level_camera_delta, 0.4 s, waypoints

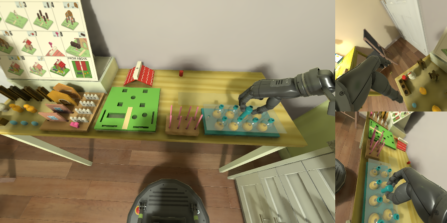R 284 341 245, 1 100 1, -83 0 55, 17, tips 15 31 124, 23 62 125, 7 63 125, -10 42 56, -22 41 51. L -713 279 270, 0 100 0, 99 0 -11, 96, tips 15 12 123, 21 -106 124, 4 -106 125, -13 -107 122, -28 -104 102. Base. Camera 1237, 0 82 57, 100 0 0

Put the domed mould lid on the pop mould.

R500509499500500500485t501511497i499495498m500495498r500500500l500500500 B500500500
